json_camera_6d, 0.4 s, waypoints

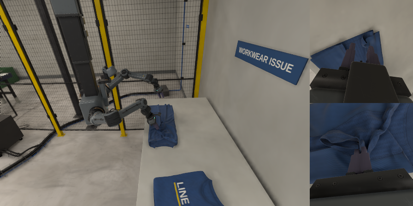R 24 220 1315, 47 77 44, 0 50 -87, 3. L 80 -73 1733, 41 79 45, 82 -11 -56, 31. Base. Camera 1713, -5 -87 -49
{"right": {"position": [0.024, 0.220, 1.315], "rotation": [0.883, -0.406, -0.235, -0.002, 0.497, -0.868], "gripper": 0.003}, "left": {"position": [0.080, -0.073, 1.733], "rotation": [0.390, -0.599, 0.700, 0.823, -0.114, -0.557], "gripper": 0.031}, "base": [0.000, 0.000, 0.000]}

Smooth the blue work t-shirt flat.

{"right": {"position": [0.023, 0.222, 1.315], "rotation": [0.879, -0.413, -0.238, -0.001, 0.498, -0.867], "gripper": 0.000}, "left": {"position": [0.080, -0.073, 1.733], "rotation": [0.390, -0.599, 0.699, 0.823, -0.114, -0.557], "gripper": 0.031}, "base": [0.000, 0.000, 0.000]}
